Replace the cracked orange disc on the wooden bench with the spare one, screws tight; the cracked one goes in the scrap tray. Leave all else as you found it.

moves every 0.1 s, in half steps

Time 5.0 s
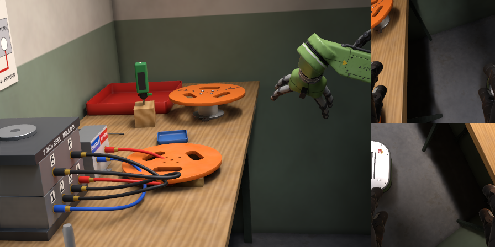C518 R648606719447582479424466556126t518426647i518574647m482574647r482426647e685567657 L568613628499566575590533472126t518574647i518426647m482426647r482574647e644588575

R501500499 L501500499
hold
Re500518503 Le500498500
Re500530506 Le500496500
R500498500e500528506 Le500496500
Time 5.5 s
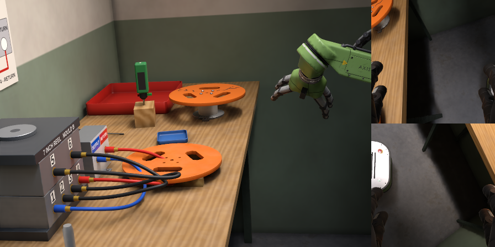C518 R648606719447583479424466556126t518426647i518574647m482574647r482426647e685571657 L569614628499566575590533471126t518574647i518426647m482426647r482574647e644587575

Re500514506
hold
hold
hold
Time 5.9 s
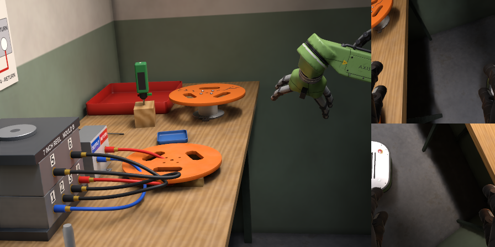C518 R648606719447582479424466556126t518426647i518574647m482574647r482426647e685573658 L569614628499566575590533472126t518574647i518426647m482426647r482574647e644587575

B504498503
B512494509
L499500501 B523488517
B533483524
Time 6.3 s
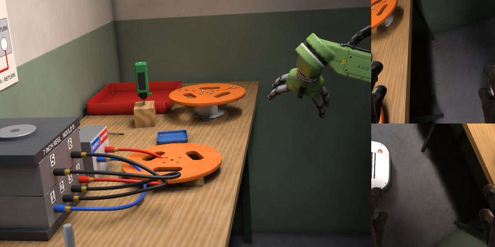C518 R642605723448582478423465553126t518426647i518574647m482574647r482426647e681573663 L565613630496566575591534475126t518574647i518426647m482426647r482574647e642587579

B541478530
B548475536
B554473540
B559471543
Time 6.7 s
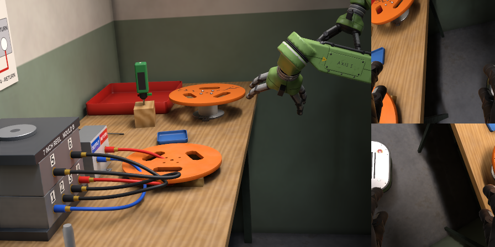C518 R616606742451582472417466544126t518426647i518574647m482574647r482426647e664573683 L551613640488566574593533485126t518574647i518426647m482426647r482574647e634587596

B560470544
B560471544
B558472543
B554473540
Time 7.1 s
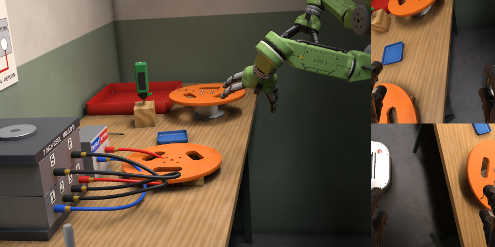C518 R584606758455582466412466533126t518426647i518574647m482574647r482426647e639573705 L532614648479566572594533497126t518574647i518426647m482426647r482574647e621587615

B548475536
B541479531
B533483525
B523488517
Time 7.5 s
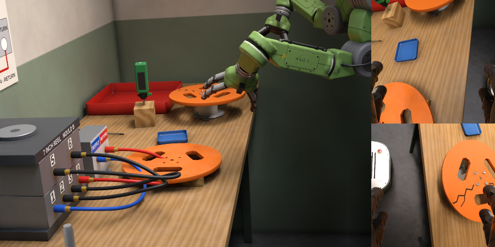C518 R562606766458583462409466525126t518426647i518574647m482574647r482426647e620572719 L520614652473566570594533505126t518574647i518426647m482426647r482574647e611587628

B513493510
B504497504
B501494504
B502487509
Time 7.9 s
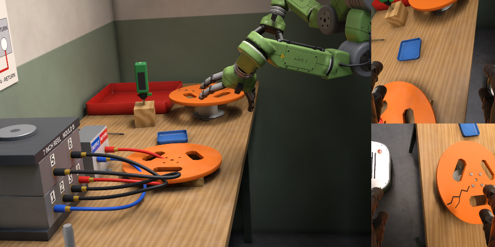C518 R560605766459583462409466524126t518426647i518574647m482574647r482426647e616572722 L519613652472566570594533507126t518574647i518426647m482426647r482574647e609587631

B505479515
B507471521
L496500512 B509464525
B511458530
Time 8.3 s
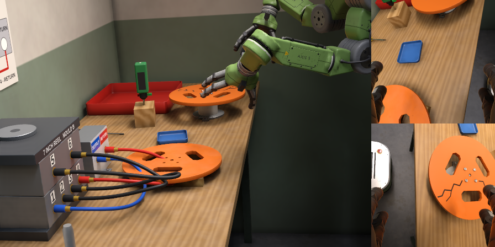C518 R553606776461583459408466518126t518426647i518574647m482574647r482426647e613573734 L520614659467566568593533513126t518574647i518426647m482426647r482574647e611587642

B512453534
B513449538
B514445540
B515441543
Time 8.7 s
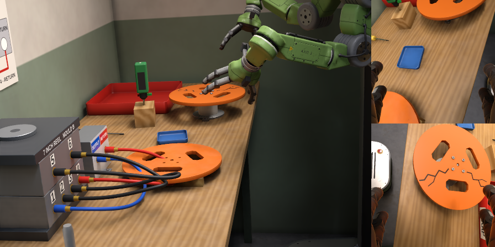C518 R542605788466583455406466509126t518426647i518574647m482574647r482426647e605573754 L521613669461566564592533522126t518574647i518426647m482426647r482574647e613587663

B516439545
B517437546
B517436546
B517436546
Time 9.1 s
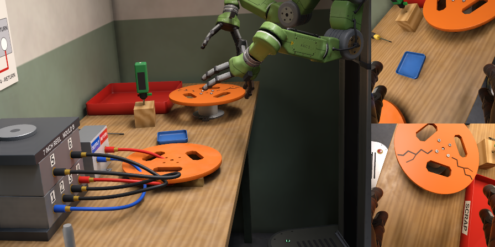C518 R523606806473582450406466494126t518426647i518574647m482574647r482426647e592573779 L520613685451566557587533536126t518574647i518426647m482426647r482574647e612587689

B516438545
B516440544
B515443542
B514446540
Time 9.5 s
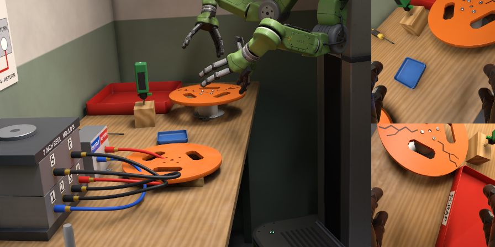C518 R505606818480582447408466482126t518426647i518574647m482574647r482426647e577573800 L518613697444566550582533547126t518574647i518426647m482426647r482574647e608587714

B512450536
B511455532
B510461528
B508468524
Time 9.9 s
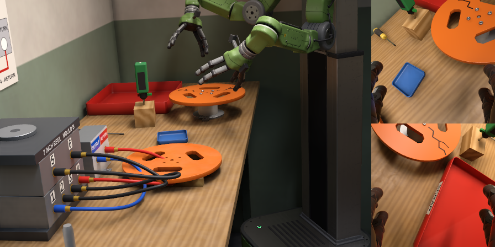C518 R490606825485582445410466474126t518426647i518574647m482574647r482426647e563573815 L515613707440566545577533554126t518574647i518426647m482426647r482574647e603587732

B506475519
B504482513
B503489508
hold
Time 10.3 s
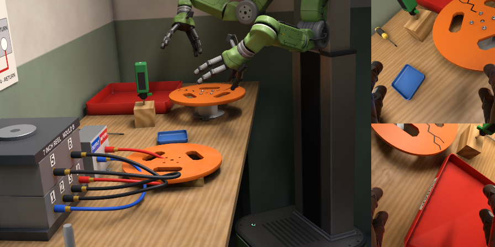C518 R485606827487582445411466470126t518426647i518574647m482574647r482426647e557573821 L513614709438566543575533557126t518574647i518426647m482426647r482574647e600587740

hold
hold
hold
hold
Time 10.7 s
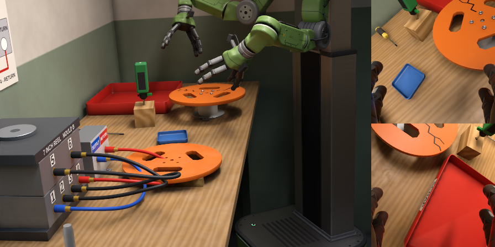C518 R486606826487583445411466470126t518426647i518574647m482574647r482426647e557573821 L514614709438566543575533557126t518574647i518426647m482426647r482574647e601587740

hold
hold
hold
hold
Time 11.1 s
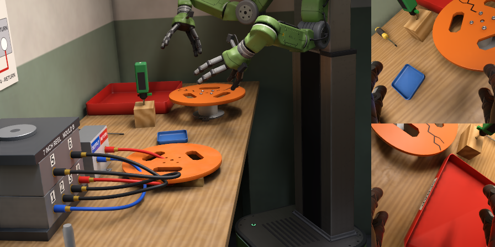C518 R485606827487582445411466470126t518426647i518574647m482574647r482426647e557573821 L513614709438566543575533557126t518574647i518426647m482426647r482574647e601587740

L497488504492504498500t500499500i500501500m500501500r500499500
L490472510484508497500t500493500i500507500m500507500r500493500
L480456516475514495500t500488500i500512500m500512500r500488500
L473444521467518493500t500489500i500512500m500512500r500488500
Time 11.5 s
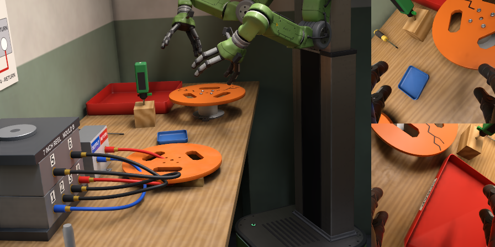C518 R485606827487583445411466470126t518426647i518574647m482574647r482426647e557573821 L511607711444574537580538546114t518565647i518435647m482435647r482565647e600587737

L468440526463522492500t500491500i500511500m500511500r500489500
L466440528463526492500t500494500i500511500m500511500r500489500
L463442529462530494500t500495500i500511500m500511500r500489500
L461448531462532496500t500495500i500511500m500511500r500489500
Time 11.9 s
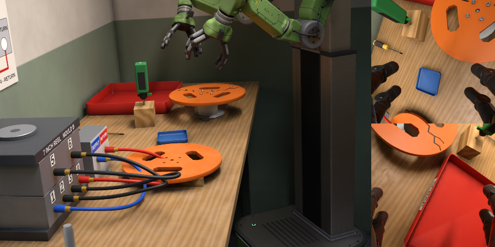C518 R485606827487583445411466470126t518426647i518574647m482574647r482426647e557573821 L503595717454585525589543517092t518556647i518448647m482448647r482552647e592584729

L456460534462538496500t500493500i500511500m500511500r500489500
L453474537464542499500t500492500i500511500m500511500r500489500
L451486541465546503500t500491500i500505500m500505500r500495500
L448494542468550506500t500491500i500505500m500505500r500495500
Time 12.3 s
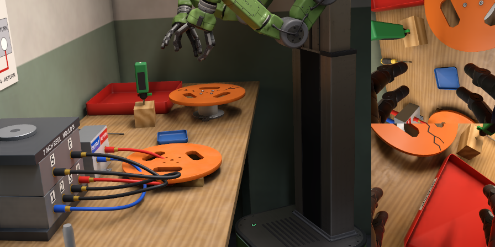C518 R485606827487583445411466470126t518426647i518574647m482574647r482426647e557573821 L493591725460590514587542477072t518547647i518458647m482458647r482542647e579582726

L448498542470552506500t500491500
Re500498500 L446498542472554506500t500499500i500507499m500507499r500493499e441506508
L446498544472554508500t500487498i500524495m500524495r500476495
L444498543474556509500t500499500i500501500m500501500r500499500
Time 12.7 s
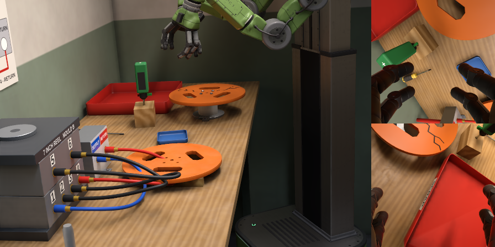C518 R485606827487583445411466470126t518426647i518574647m482574647r482426647e557572821 L480591734460591510568536436049t518537646i518472645m482472645r482528645e566582728

L444498543476556509500t500499500i500494501m500494501r500506501
L446500544476556507500
L446500544474556505500
L446500542473556501500
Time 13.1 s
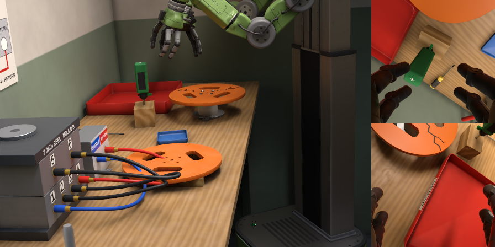C518 R485606827487583445411466470126t518426647i518574647m482574647r482426647e557572821 L468591744462592509533523409061t518539647i518462647m482462647r482538647e555580731

L449496540474552497500
L456490536477546493500
L468488528483536492500
L480490518489524496500
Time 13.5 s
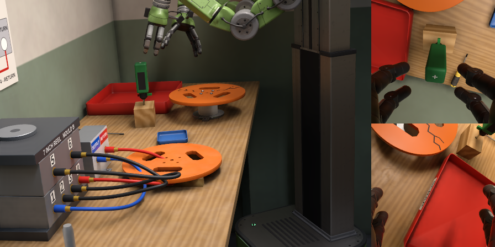C518 R485606827487582445411466470126t518426647i518574647m482574647r482426647e557572821 L459590751469595506504508400062t518539647i518461647m482461647r482539647e543574736

L492494507494512499500
hold
hold
L502500498
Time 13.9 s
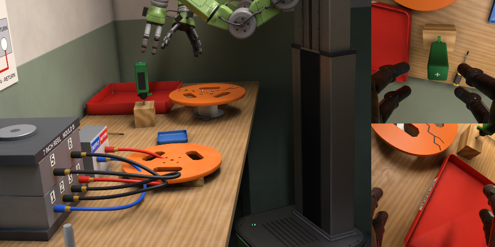C518 R485606827487582445411466470126t518426647i518574647m482574647r482426647e557572821 L458589751469595505501506400062t518539647i518461647m482461647r482539647e541572737

hold
hold
hold
hold
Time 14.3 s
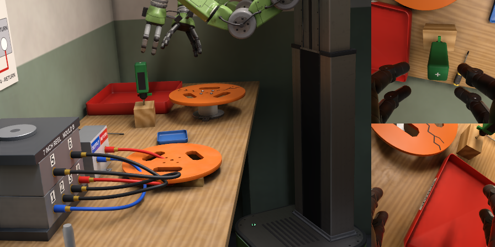C518 R485606827487582445411466470126t518426647i518574647m482574647r482426647e557572821 L458589751469595505501506400062t518539647i518461647m482461647r482539647e541572737

L507496497
hold
hold
hold
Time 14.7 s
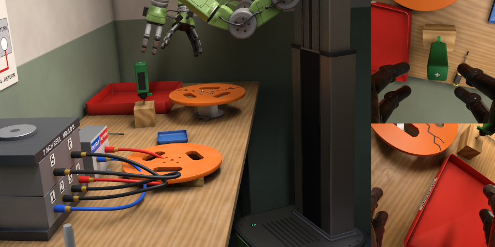C518 R485606827487582445411466470126t518426647i518574647m482574647r482426647e557572821 L458589751469595506501506400062t518539647i518461647m482461647r482539647e541572737

L495504497497500493500
L484512497497500485500
L475518495497500477500
L466524495496498471500
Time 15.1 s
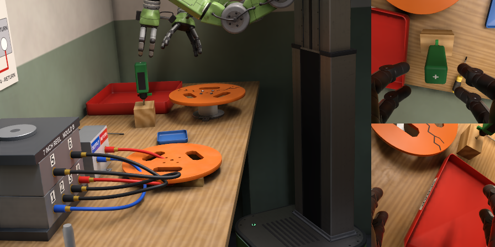C518 R485606827486582445411466470126t518426647i518574647m482574647r482426647e557572821 L454593751482598503501504400062t518539647i518461647m482461647r482539647e535567738

L462530494494498468500
L467540493494500470500
L481556494495500483500
L495572495499500494500
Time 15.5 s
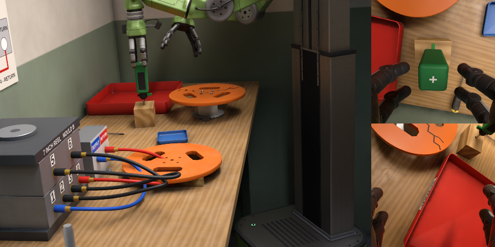C518 R485606827487582445411466470126t518426647i518574647m482574647r482426647e557572821 L448603750501600499502499400062t518539647i518461647m482461647r482539647e523557739

L505582497500500500500
L504582499
L504572499
L502556498
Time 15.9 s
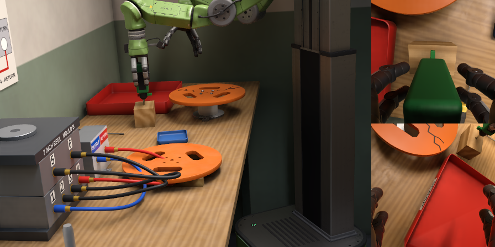C518 R485606827486582445411466470126t518426647i518574647m482574647r482426647e557572821 L449619749501600500502500400062t518539647i518461647m482461647r482539647e524561738

L502542500
L502528500
L502512498
hold
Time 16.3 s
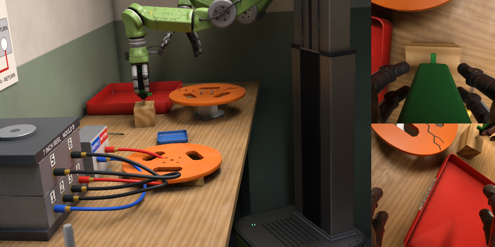C518 R485606827487582445411466470126t518426647i518574647m482574647r482426647e557572821 L449625750501600500502500400062t518539647i518461647m482461647r482539647e525562738

hold
Lt500497500i500503500m500503500r500497500
Lt500495500i500505500m500505500r500495500
Lt500495500
Lt500495500i500505500m500505500r500495500
